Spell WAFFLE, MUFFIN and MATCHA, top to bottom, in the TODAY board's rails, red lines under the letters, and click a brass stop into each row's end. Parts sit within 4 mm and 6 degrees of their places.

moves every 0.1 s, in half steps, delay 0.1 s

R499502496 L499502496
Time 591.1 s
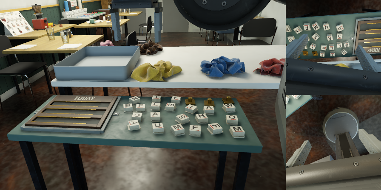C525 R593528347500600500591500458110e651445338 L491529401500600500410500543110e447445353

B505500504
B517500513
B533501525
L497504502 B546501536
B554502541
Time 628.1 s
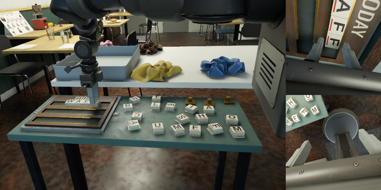C525 R590528382500600500597500475110e651446384 L442597456500600500514500599044e453500401

L599496489
L620498489500504500500
L628500487
L633500486500504500500
L633500486e530498530
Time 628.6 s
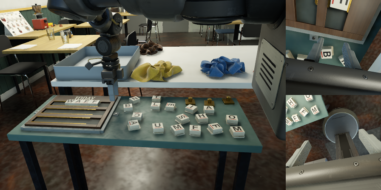C525 R590528381500600500597500475110e651447384 L466596453500600501516499599044e452499400

L630502485499504498500e539496537
L627506485
L615514488499504498500
L590522491
L558520493
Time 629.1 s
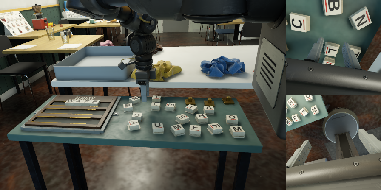C525 R590528381500600500597500475110e650446384 L497597450500600500519500598044e462500409

L528512496
hold
hold
hold
L498518501
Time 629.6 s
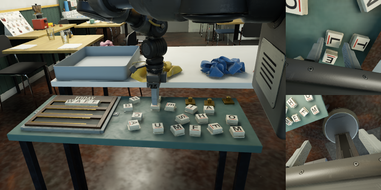C525 R590528381500600500597500475110e650446384 L505600449500600500519500598044e466502412

L499536503
L500534500
L500518500500500500460
L500504500500500500460
L500500500500500500460
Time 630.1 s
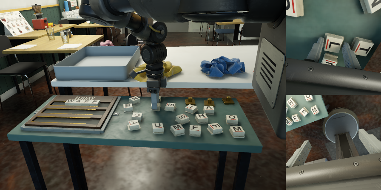C525 R590528382500600500597500475110e651446384 L505605449500600500519500598044e467505413

L502498499500500500460
L500500500500500500490
L500500500500500500490
L500494500500500500490
L497470499
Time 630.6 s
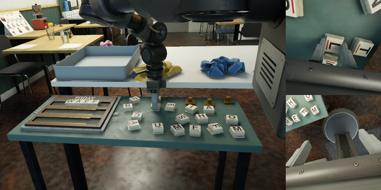C525 R590528382500600500597500475110e651446384 L505605449500600500519500598033e467505413

L491444501
L471436503503500501500
L445446503504498499500e457466468
L411470507506498498500e445476457
L385488512506496498500
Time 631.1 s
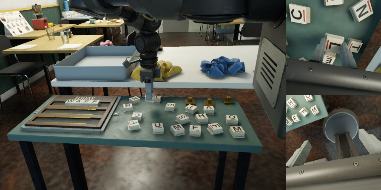C525 R590528381500600500597500475110e651447384 L497594450501600502519498598033e461499409

L366500512509496499500
L365502513509496499500
L364504512509496499500
L371506512509496499500
L393512509508496502500
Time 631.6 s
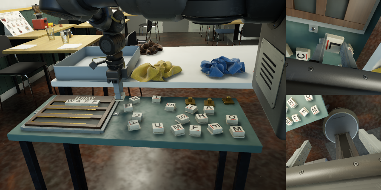C525 R590528381500600500597500475110e651447384 L462594453502600509516491598033e446499394

L422516509507498500500
L458512506
L484504501
hold
hold
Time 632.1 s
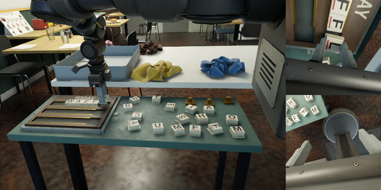C525 R590528382500600500597500475110e651447384 L451596454502599512515488598033e444500391

hold
hold
L501512502
L500522500
L499524498
L499514498
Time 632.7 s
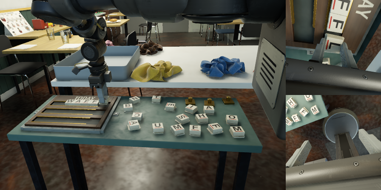C525 R590528381500600500597500475110e651447384 L452598454502599512515488598033e445501392

L499508496
L500506493497500502500
L501506494489500502500e518496527
L502510499482500502500
L498510501482500502500
